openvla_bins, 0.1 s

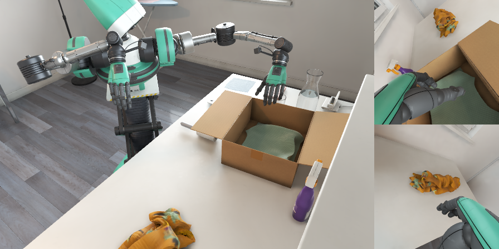R -231 -103 1029, 5 80 60, 16 59 -79, 96, tips 15 -12 123, 21 106 124, 4 106 125, -13 107 122, -28 104 102. L 356 -119 1145, 6 79 61, 40 -57 71, 35, tips 70 -47 112, 22 -100 123, 4 -94 120, -13 -87 115, -31 -76 100. Camera 852, -5 -79 -60

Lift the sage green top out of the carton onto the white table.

128 128 128 128 128 128 255 128 128 128 128 128 128 128 128 128 128 128 128 128 128 128 128 128 128 128 128 128 255 131 125 130 128 131 130 128 128 128 128 126 128 129 127 128
